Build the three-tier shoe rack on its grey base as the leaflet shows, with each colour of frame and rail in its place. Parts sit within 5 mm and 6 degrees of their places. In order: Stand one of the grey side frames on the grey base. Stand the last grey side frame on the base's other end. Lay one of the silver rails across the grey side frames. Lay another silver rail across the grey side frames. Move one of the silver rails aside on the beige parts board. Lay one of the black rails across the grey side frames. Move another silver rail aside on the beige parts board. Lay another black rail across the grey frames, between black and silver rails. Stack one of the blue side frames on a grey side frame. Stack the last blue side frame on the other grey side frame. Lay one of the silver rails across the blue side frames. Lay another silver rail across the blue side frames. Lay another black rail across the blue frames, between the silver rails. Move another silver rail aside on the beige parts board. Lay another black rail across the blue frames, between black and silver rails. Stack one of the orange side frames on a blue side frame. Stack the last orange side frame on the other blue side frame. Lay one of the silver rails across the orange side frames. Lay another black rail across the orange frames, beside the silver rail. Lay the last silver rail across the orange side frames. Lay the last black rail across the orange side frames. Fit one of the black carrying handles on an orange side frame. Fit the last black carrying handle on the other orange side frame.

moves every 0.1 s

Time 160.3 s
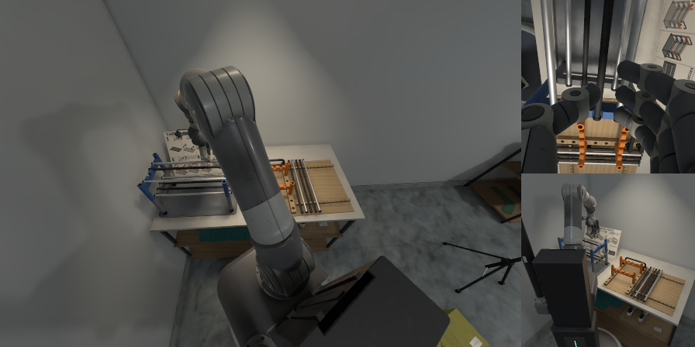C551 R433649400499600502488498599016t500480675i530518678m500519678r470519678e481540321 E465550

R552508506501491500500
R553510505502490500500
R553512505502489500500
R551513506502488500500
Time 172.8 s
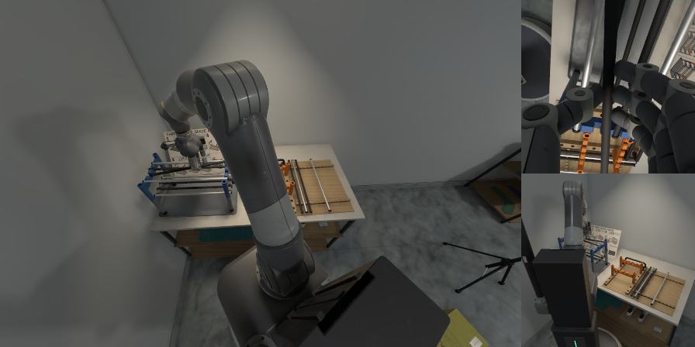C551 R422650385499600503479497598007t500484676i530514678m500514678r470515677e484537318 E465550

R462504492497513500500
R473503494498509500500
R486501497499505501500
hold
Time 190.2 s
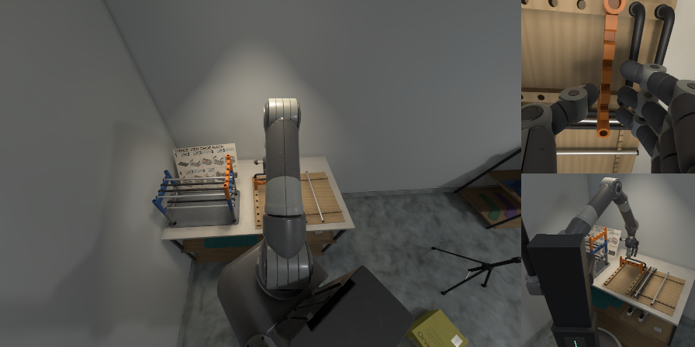C551 R513719428499600506490494599021t500477676i530521678m500521678r470521679e512573361 E465550

R505505503
hold
hold
hold
hold
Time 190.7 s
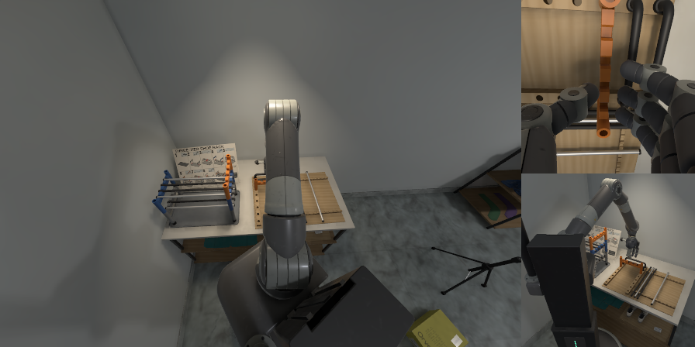C551 R514720429499600506491494599021t500477676i530521678m500521678r470521679e513574362 E465550

R500510500
R500521500
R500526500
R500525500
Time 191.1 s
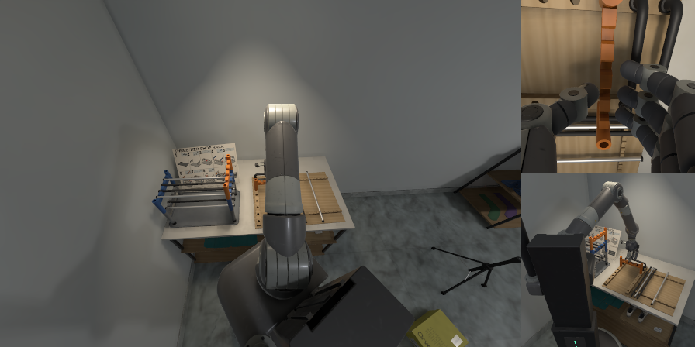C551 R514727429499600506491494599021t500477676i530521678m500521678r470521679e513579365 E465550

R500523499
R500519500t500505500i500495500m500495500r500495500
R500512500t500506500r500494500
R500506499i500494500m500495500r500494500
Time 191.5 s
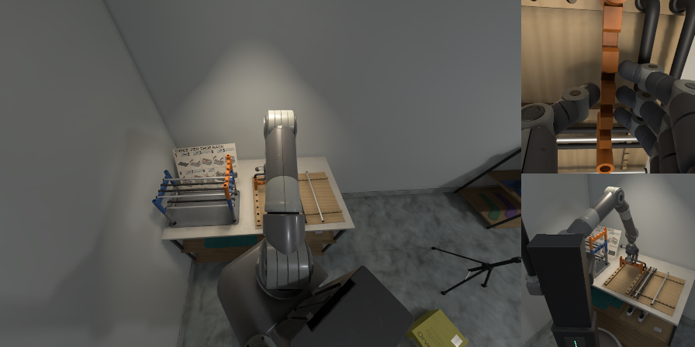C551 R514735428499600506491494599017t500479676i530519678m500519678r470519679e513586368 E465550

Rt500501500i500494500m500494500r500497500
Rt500503499i500498500m500498500r500497499
Rt500509496i500496498m500496498r500495497
Rt500515494i500495497m500495497r500492497
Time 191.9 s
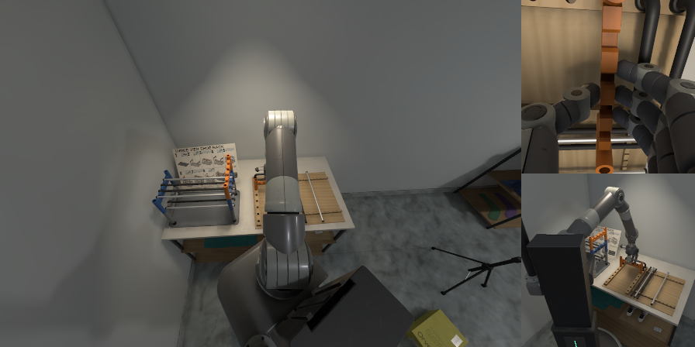C551 R514736428499600506491494599012t500480676i530516679m500516679r470516679e513586368 E465550

R500499500t500516493i500493497m500493497r500492497
R500488500
R500475500
R499465499500498500500
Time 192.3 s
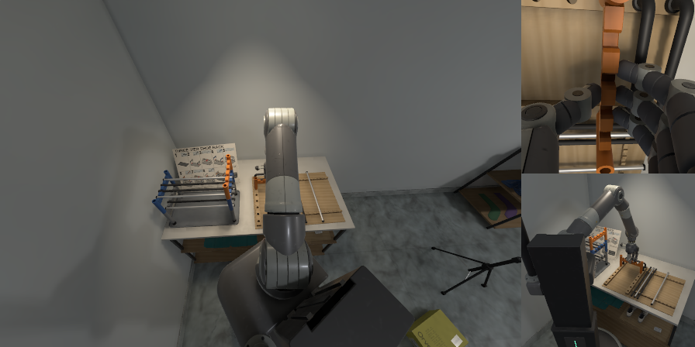C551 R514731428499600507491493599011t500482676i530516678m500516678r470516678e513581366 E465550

R496458498499497500500
R491452497499493500500
R487449495500489500500
R484448493500486500500
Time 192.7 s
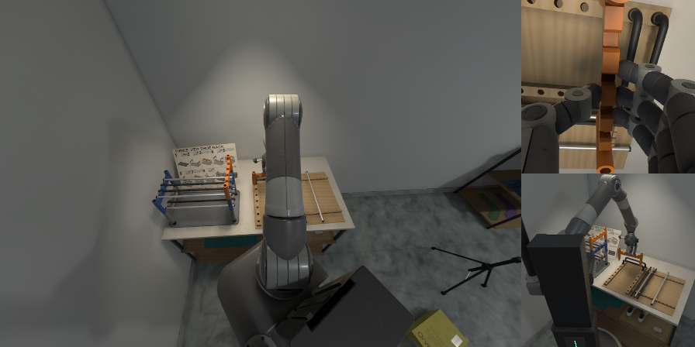C551 R511713427499600507483493598011t500482676i530516678m500516678r470516678e512566358 E465550

R482448492499484500500
R481448492499483500500
R480449492499483500500
R479449492499482500500
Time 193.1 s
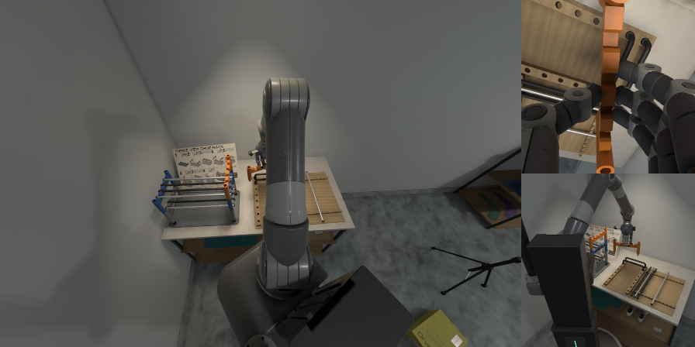C551 R503691424497600507460493591011t500482676i530516678m500516678r470516678e512552346 E465550

R479449492499482500500
R478450491499482500500
R477451491499481500500
R475451490499481500500
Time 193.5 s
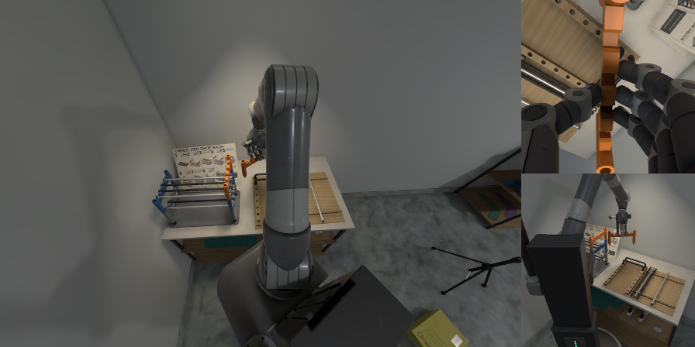C551 R493666419496600506433493574011t500482676i530516678m500516678r470516678e511542335 E465550

R472453489499481500500
R468456488499481500500
R464460487499481500500
R460465484499482500500
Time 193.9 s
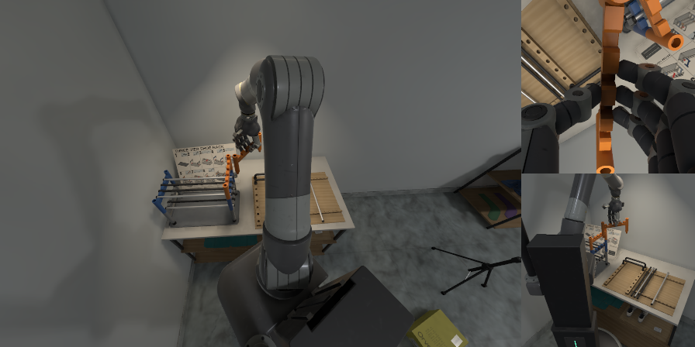C551 R479646414494600504415493552011t500482676i530516678m500516678r470516678e509536325 E465550

R456470482499483500500
R453477482500484500500
R451485481500486500500
R450493480499488500500e490500499
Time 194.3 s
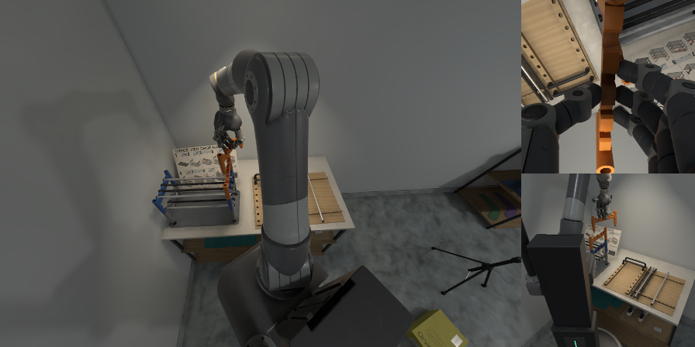C551 R462636407494600503406493533011t500482676i530516678m500516678r470516678e504534321 E465550

R449499480499490500500e489502503
R449506480500492500500e486504504
R450511479500493501500
R450514479500494501500
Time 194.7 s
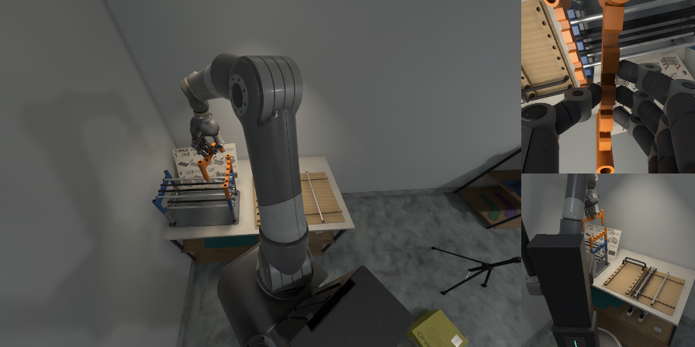C551 R439637398494600501402494519011t500482676i530516678m500516678r470516678e498536322 E465550

R451515481500495501500
R451516481500495501500
R451516480500495500500
R452517479500495500500
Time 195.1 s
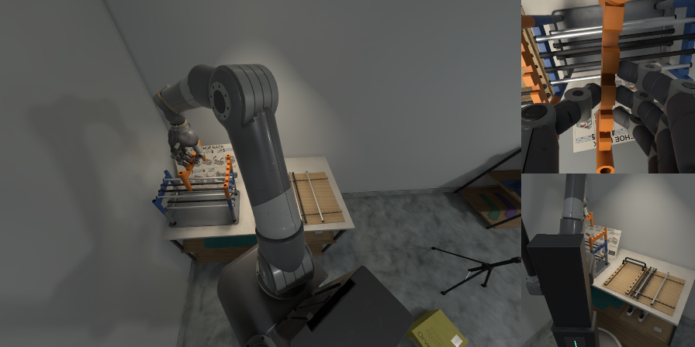C551 R418644389494600500401494511011t500482676i530516678m500516678r470516678e488541326 E465550

R452517480500495501500
R452517481501495501500
R452518481501494501500
R453519480500494501500
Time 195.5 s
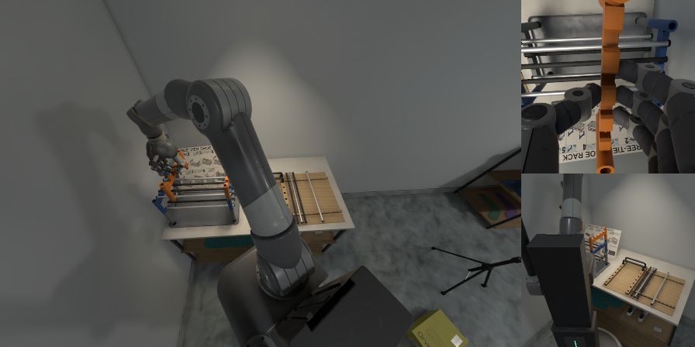C551 R393653379494600500400494502011t500482675i530516678m500516678r470516678e476548330 E465550

R456518482500495501500
R465515486500496501500
R475511490501497501500
R488505495501498501500
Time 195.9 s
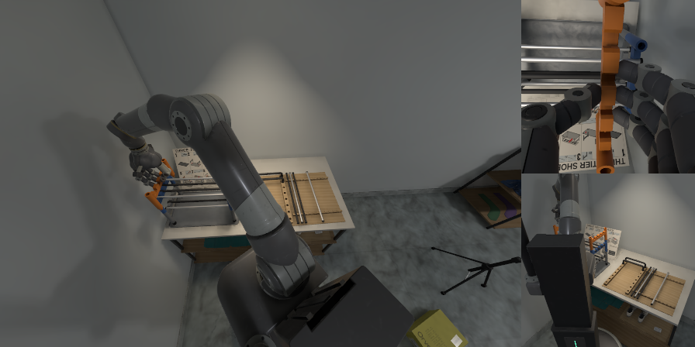C551 R378660372494600500400494495011t500482675i530516678m500516678r470516678e465556331 E465550

R497501498
hold
Rt500513495i500492497m500492497
R499500502
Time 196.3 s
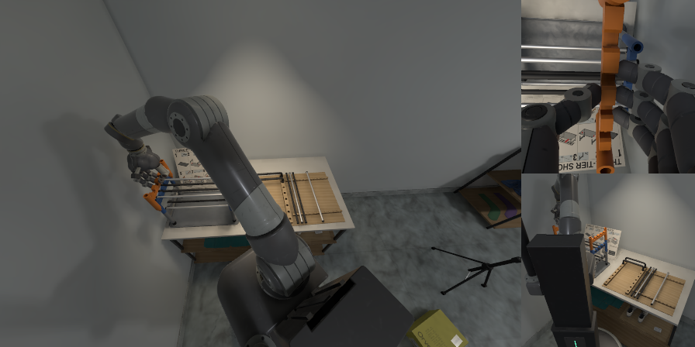C551 R377660372493600500400493494011t500482676i530516678m500516678r470516678e464556331 E465550

R493501508
R484502517
R475504526499500501500
R470506531
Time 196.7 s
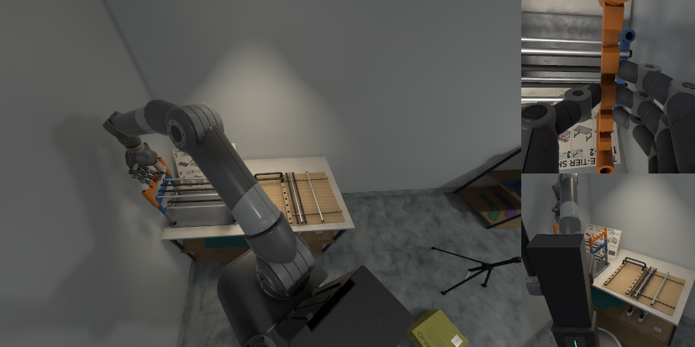C551 R370661379493600499400493494011t500482676i530516678m500516678r470516678e459564335 E465550

R472506528500500501500
R478507523
R486510514
R494513507501500501500
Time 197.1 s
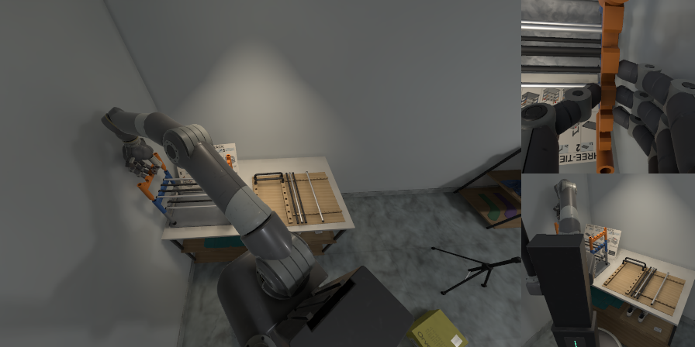C551 R361664388492600499400492494011t500482676i530516678m500516678r470516678e449580338 E465550

R498514503
R500513501
R500513500
R500513500
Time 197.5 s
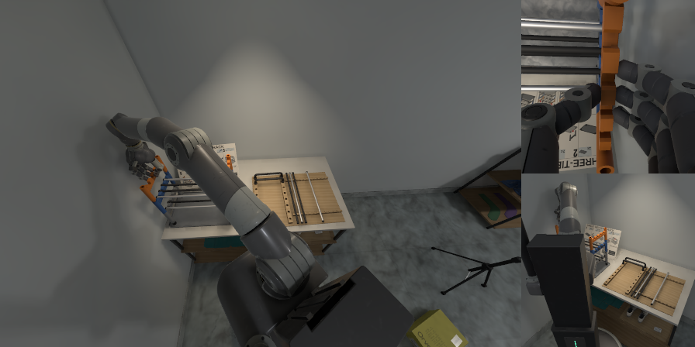C551 R360670389492600499401492494011t500482676i530516678m500516678r470516678e448583339 E465550

R500508500
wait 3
Rt500507498i500496499m500496499r500496499
Rt500499500i500499500m500499500r500499500
Rt500498500i500502500m500502500r500502500
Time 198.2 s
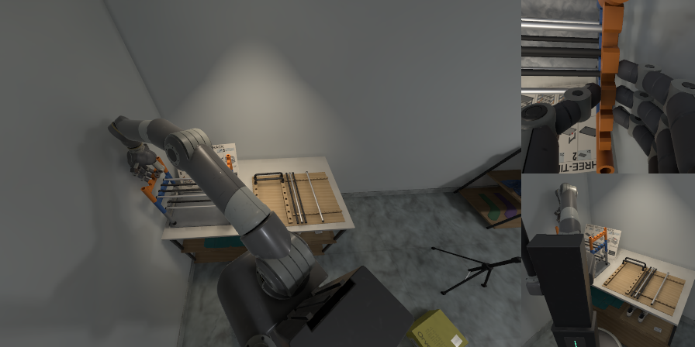C551 R359673389491600500401491494012t500481676i530517678m500517678r470516679e448583339 E465550

Rt500497500i500503500m500503500r500503500
Rt500497500i500504500m500504500r500504500
hold
Rr500503500
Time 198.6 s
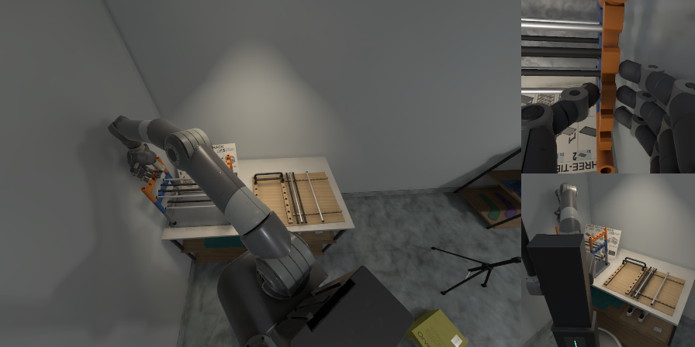C551 R359673389491600499401491494019t500478676i530520678m500520678r470520679e448584339 E465550

Ri500501500m500501500
Rt500499500
hold
R500494500
R500483500
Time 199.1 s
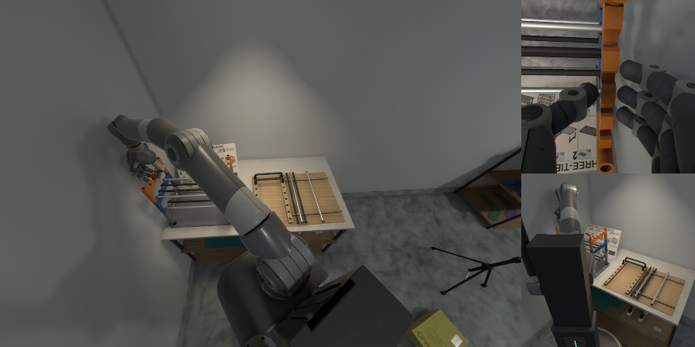C551 R359671389491600499401491494021t500477676i530521678m500521678r470522679e448583339 E465550

R503472500
R508465500
R520466502t500502500i500499500m500499500r500498500
R537472505e532464503
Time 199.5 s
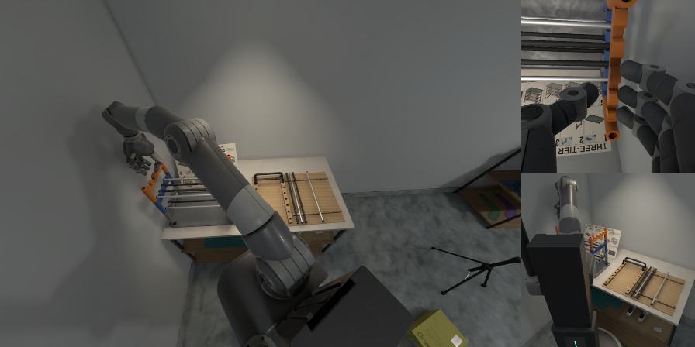C551 R366657390491600500401491494020t500477676i530521678m500521678r470521679e453574338 E465550

R549480507499499500500
R553486507
R553492506
R553496506500499499500
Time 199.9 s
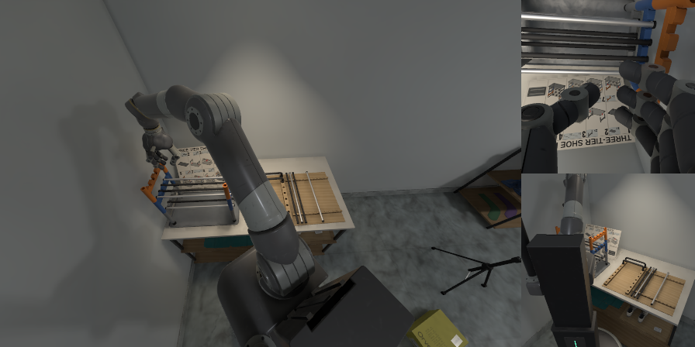C551 R389652393491600500401491493018t500478676i530520678m500520678r470520679e471558338 E465550

R554498506
R555499507
R554501507
R554502507
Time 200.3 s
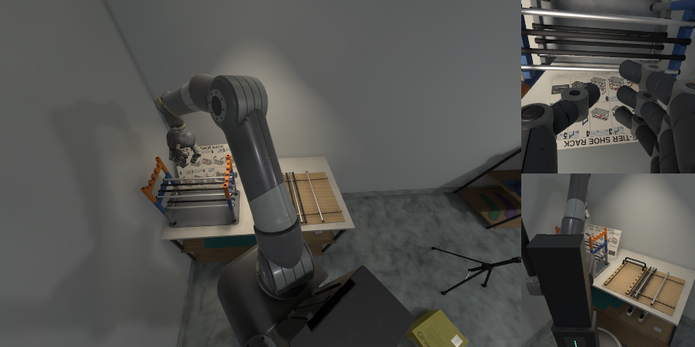C551 R410652396491600500401491492018t500479676i530520678m500520678r470520679e485548335 E465550

R554503506499500498500
R554504507
R553505507500499499500
R554506507
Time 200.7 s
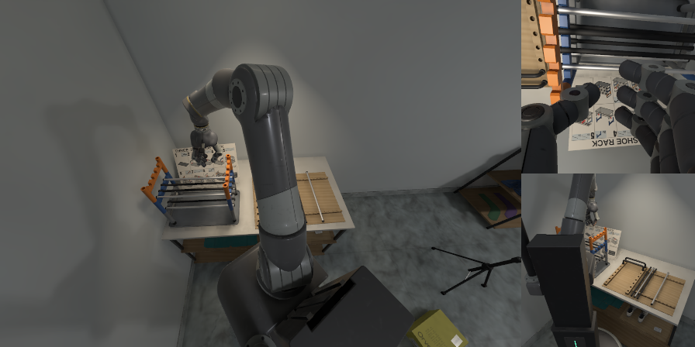C551 R436654399492600500401492491018t500479676i530520678m500520678r470520679e497542332 E465550

R554508506
R553509506
R552511507
R552514507
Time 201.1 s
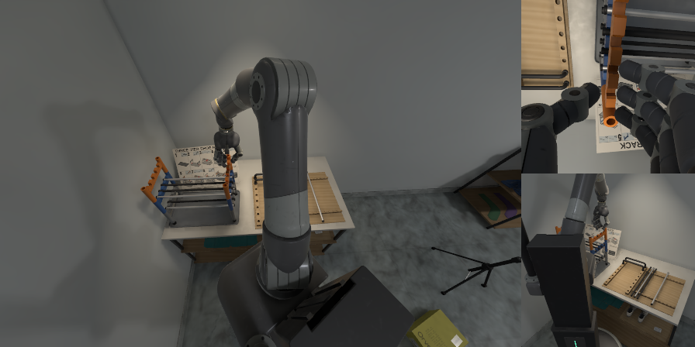C551 R460659402492600500401492491018t500479676i530520678m500520678r470520679e507539329 E465550

R551518506
R550521506500500499500e521503506
R548524506
R547528506
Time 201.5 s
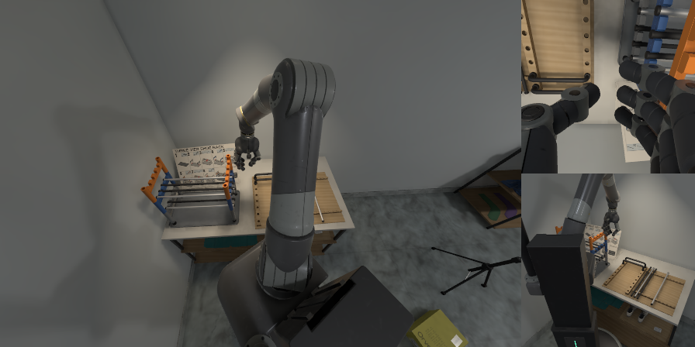C551 R482669405493600499401493491018t500479676i530520678m500520678r470520679e516540331 E465550

R545530506
R545530505
R545530505
R545530505
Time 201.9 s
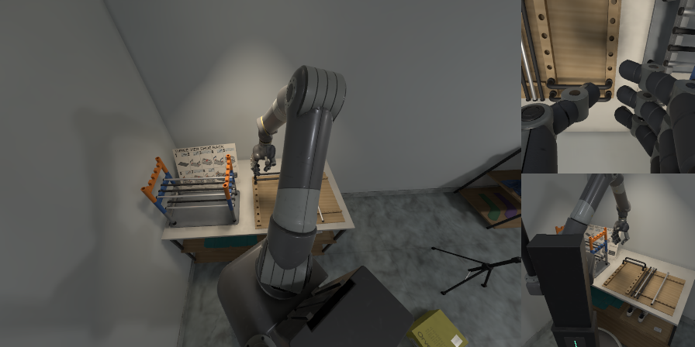C551 R502682407493600499401492491018t500479676i530520678m500520678r470520679e524545337 E465550

R544530506
R544531506
R544531505
R544531505
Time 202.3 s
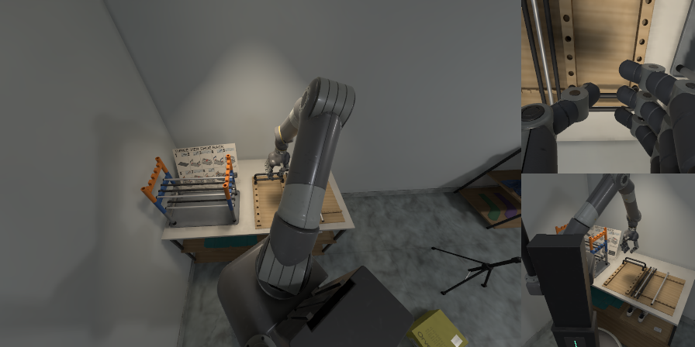C551 R521696410493600499401492491018t500479676i530520678m500520678r470520679e534553344 E465550

R544530506
R544531505
R545531505
R544531505
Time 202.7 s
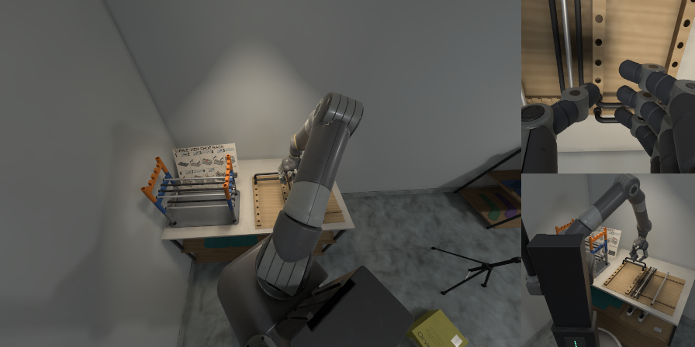C551 R541710413492600499401492491018t500479676i530520678m500520678r470520679e546564349 E465550

R544531505
R544531505
R544531505
R544531505
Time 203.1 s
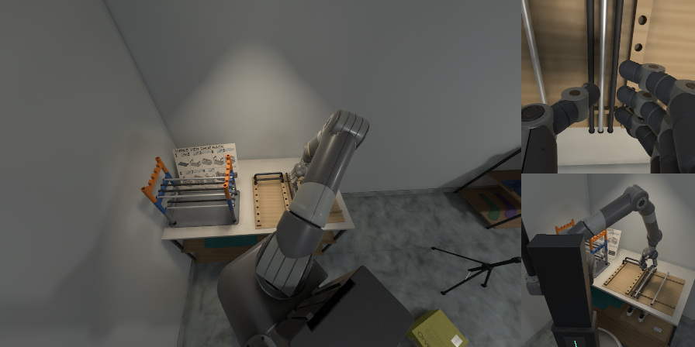C551 R560724415492600499401492491018t500479676i530520678m500520678r470520679e557577352 E465550

R544531505
R544531506
R543531505
R542530505
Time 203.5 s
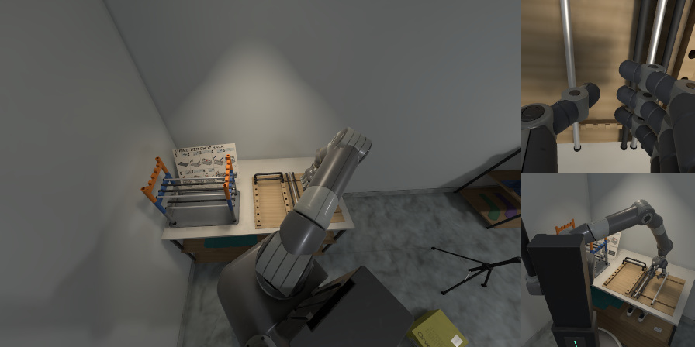C551 R579738417492600499401492491018t500479676i530520678m500520678r470520679e567594353 E465550

R537526504
R528520504
R517512503
R507505501
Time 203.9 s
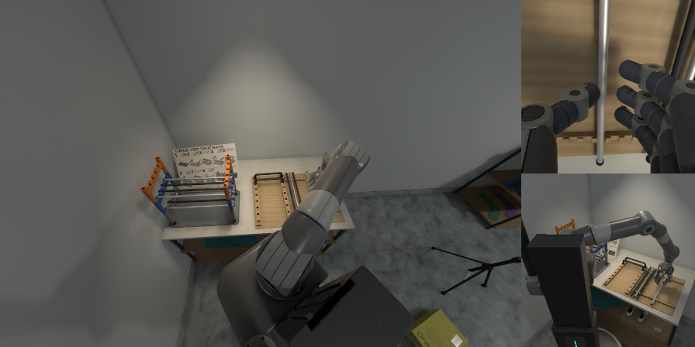C551 R590745419492600499401492491018t500479676i530520678m500520678r470520679e572607353 E465550

hold
hold
hold
R500507500
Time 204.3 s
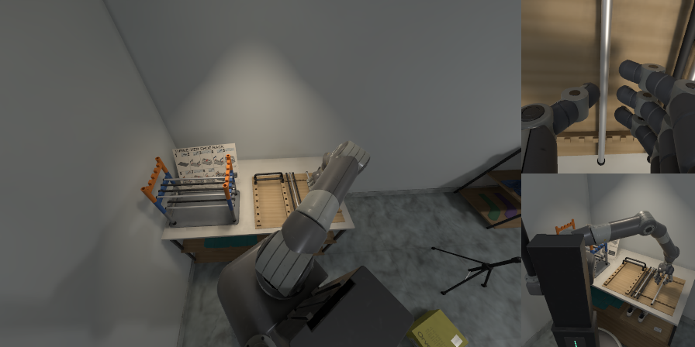C551 R590746419493600500401493491018t500479676i530520678m500520678r470520679e572607353 E465550

R501514500
R501517500
R501515501
R500515500
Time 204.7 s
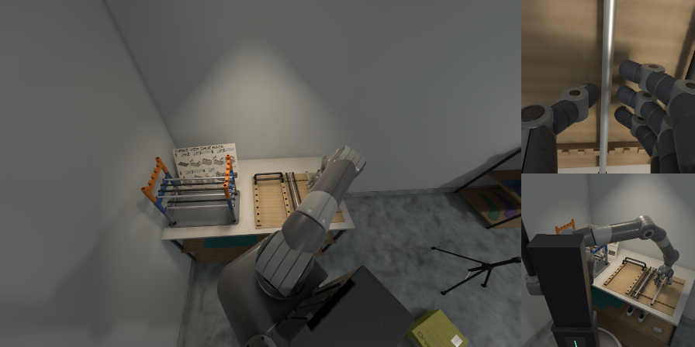C551 R591753419493600499401493491018t500479676i530520678m500520678r470520679e572613354 E465550

R500513500t500505500i500495500m500495500r500494500
R500510500t500506500i500494500m500494500
R500504500i500494500r500493500
Rt500506500i500494500m500494500r500497500
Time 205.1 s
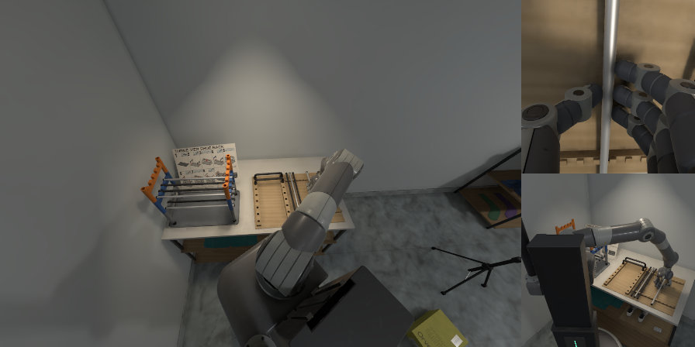C551 R591756419493600500401493491010t500482677i530515679m500515679r470515679e572617354 E465550

Rt500502499i500498499m500499499r500498499
R500501500t500507497i500496498m500496498r500495498
Rt500512494i500494497m500494497r500492497
R500499500t500516493i500492497m500492497r500491496
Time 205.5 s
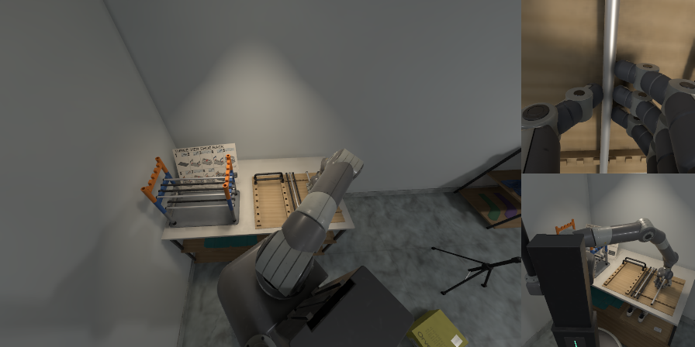C551 R591756419493600500401493491008t500483676i530515678m500515678r470515679e572617354 E465550

R500488500
R499475500m500492497r500491496
R494463500
R487457499500501500500
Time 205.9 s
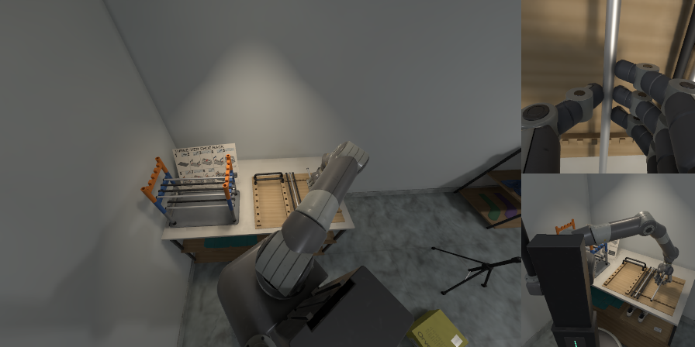C551 R590747419493600500401493491007t500484676i530515678m500514678r470514678e571608353 E465550

R478454499499502500500
R470455498499503500500
R465458498499503500500
R462459497499503501500
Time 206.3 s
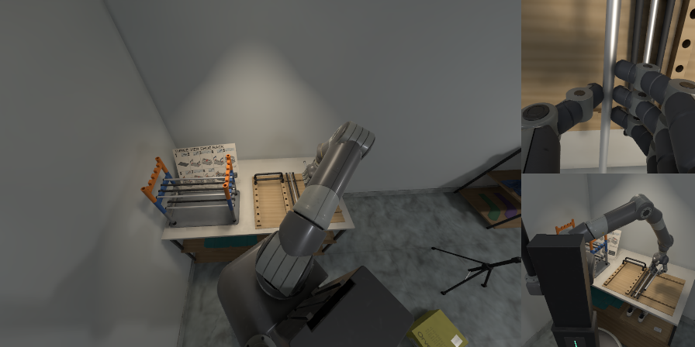C551 R576725418494600500400494496007t500484676i530515678m500514678r470514678e565587352 E465550

R460460498499504501500
R460462498499504500500
R458463498499504500500
R458464497499504501500
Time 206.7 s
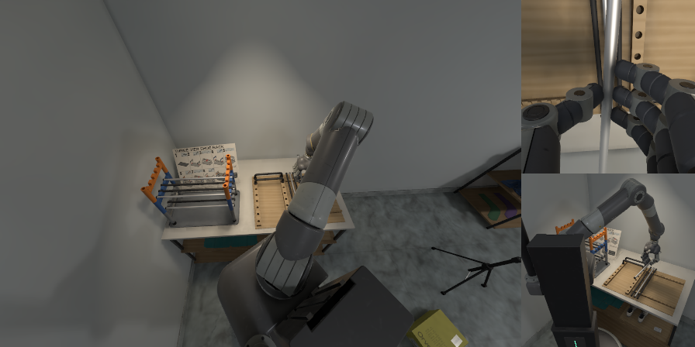C551 R558709417494600501400494502007t500484676i530515678m500514678r470514678e555570349 E465550

R458464497500504501500
R458465498500504500500
R457465498499505500500
R457465497499506500500
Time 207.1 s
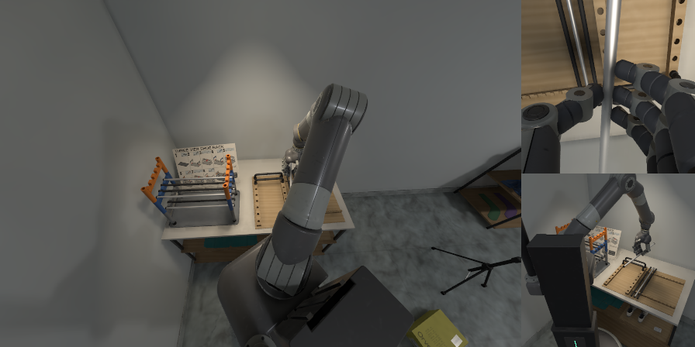C551 R542695416494600501401494508007t500484676i530515678m500514678r470514678e543557344 E465550

R458466497499507500500
R457466497499508501500
R456467498499509501500
R456467498499509500500
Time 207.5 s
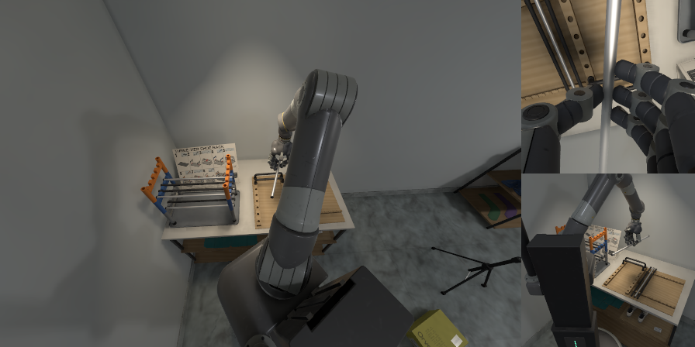C551 R520678414494600502403494522007t500484676i530515678m500514678r470514678e531547338 E465550

R455468497499510499500
R455469497500512500500
R454470497500513500500
R454471497499515500500
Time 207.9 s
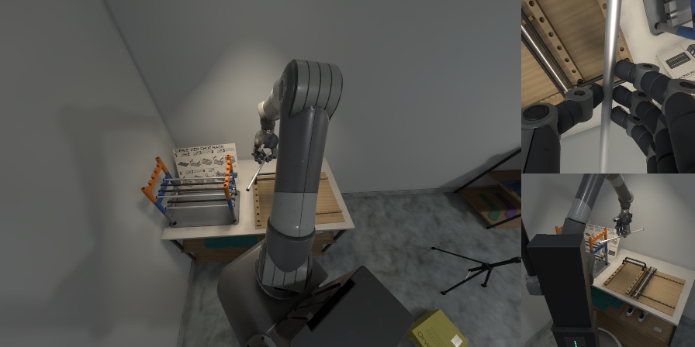C551 R500664413496600503409495540007t500484676i530515678m500514678r470514678e520540332 E465550

R452474498499516500500
R451478497499517500500
R449482497499518499500
R447486497499518499500i500491496r500492497
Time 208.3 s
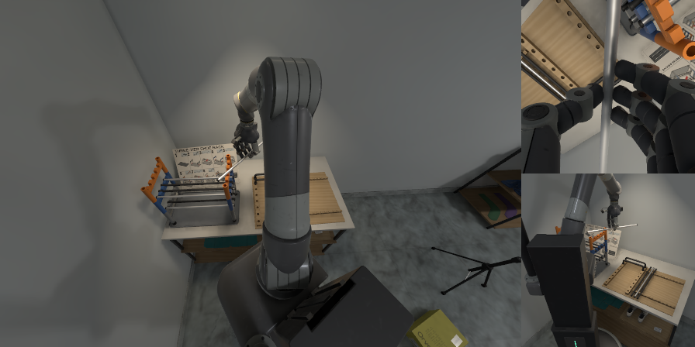C551 R481656412497600502421496561007t500484676i530515678m500514678r470514678e509538328 E465550

R446491497499518500500
R446494497499519500500
R445497497500519500500
R445499497500518500500
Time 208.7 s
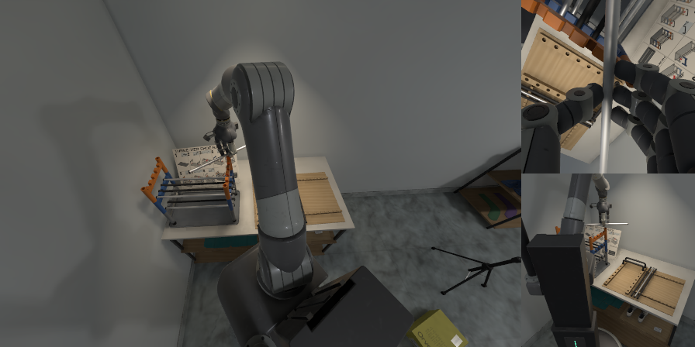C551 R454653410499600502444498583007t500484676i530514678m500514678r470514678e498540329 E465550

R445502496499518500500
R446503497499518500500e474514510
R446505497500518500500e473516509
R446506497500518500500
